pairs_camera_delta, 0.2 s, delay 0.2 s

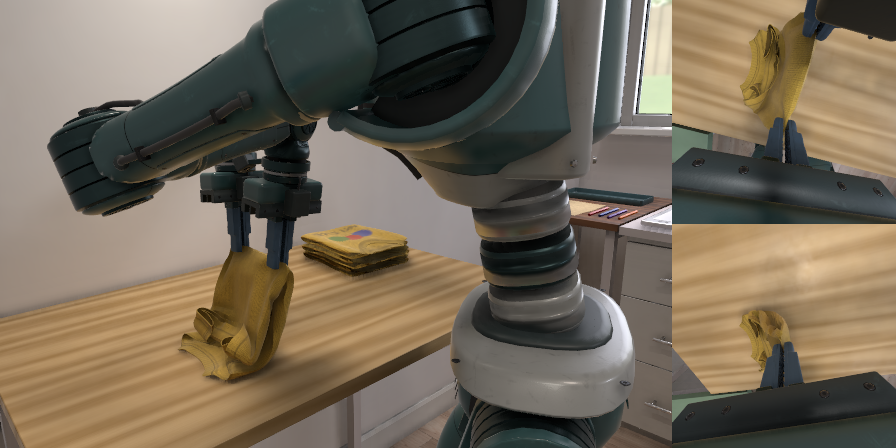R -160 34 882, 3 99 12, 75 -10 65, 3. L -87 53 791, -11 96 24, 75 -8 66, 5. Base. Camera 1186, -2 -97 -23

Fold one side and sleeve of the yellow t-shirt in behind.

R: position x=-27 y=-36 z=-32 rotation rx=+1.5 ry=+1.3 rz=-1.0 grip=+1 | L: position x=-27 y=-37 z=-34 rotation rx=+1.1 ry=+1.3 rz=-1.0 grip=-1 | base forward=+0 left=+0 turn_left=+0.0
